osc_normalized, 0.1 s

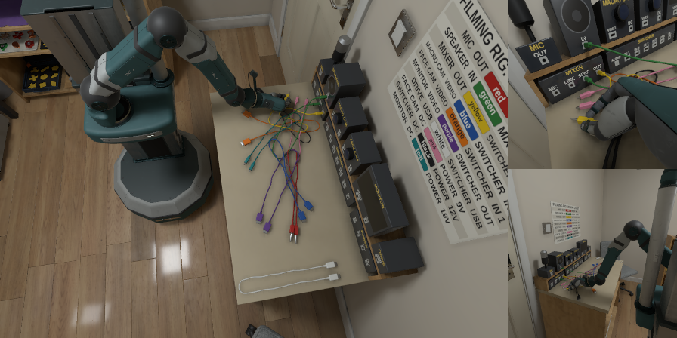R 29 638 13, -55 63 -54, 75 66 0, 0, tips 14 37 123, 16 57 124, 7 45 62. Base. Camera 708 355 996, -37 10 -92, 17 99 4

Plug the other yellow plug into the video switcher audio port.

[0.000, 0.000, 0.000, 0.000, 0.000, 0.000, 1.00, -0.006, -0.044, 0.019, -0.006, 0.038, 0.019, 0.000, 0.000, 0.006, 0.000, 0.000, 0.000]
